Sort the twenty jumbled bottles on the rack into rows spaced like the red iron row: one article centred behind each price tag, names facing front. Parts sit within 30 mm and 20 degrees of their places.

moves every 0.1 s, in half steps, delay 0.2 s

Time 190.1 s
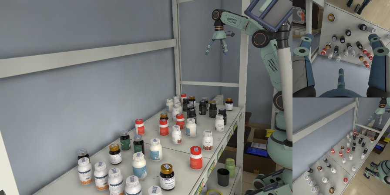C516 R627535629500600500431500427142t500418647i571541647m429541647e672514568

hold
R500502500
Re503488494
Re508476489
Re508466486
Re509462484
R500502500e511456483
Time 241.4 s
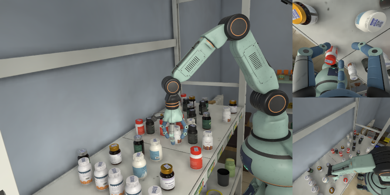C516 R521613465501600501523499597062t500461646i534519646m467519646e588500476

R439502401498496501500
R447502415
R457502433498498501500
R470502450
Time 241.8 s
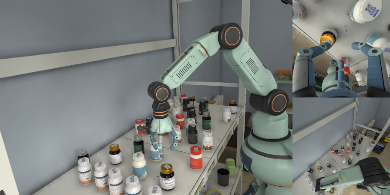C516 R508613442501600501521499598062t500461646i534519646m467519646e578509466

R481500470
R492500486
R497500495
hold
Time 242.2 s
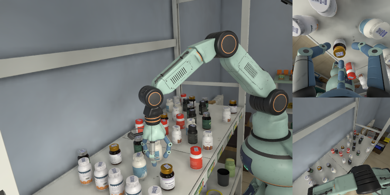C516 R502613432500600500520500598062t500461646i534519646m467519646e574513462

hold
hold
R515500504
R532502507
R546510509
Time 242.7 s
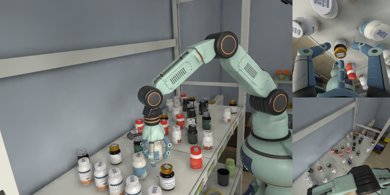C516 R502613432500600500520500598062t500461646i534519646m467519646e575512462

R550522508
R538536505
R520546503t500505500i495497500m505497500
R506546501t500501500i498499500m502499500
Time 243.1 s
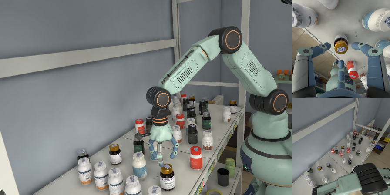C516 R513618434500600500520500598062t500461646i534519646m467519646e579508463

R500538500t500507499i490494498m510494498
R500526500t500504500i496498500m504498500
R500516500m503498501
Rt500503501i502501501m502499501
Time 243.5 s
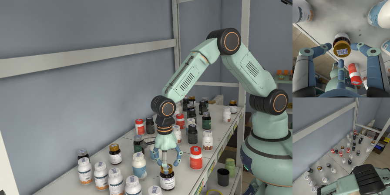C516 R513626434500600500520500598047t500467646i527515645m474515646e576511462

Rt500504501
Rt500501500i499499500
R501498502t500507497i489494496m511493495
R500484500t500514494i479488492m520488491
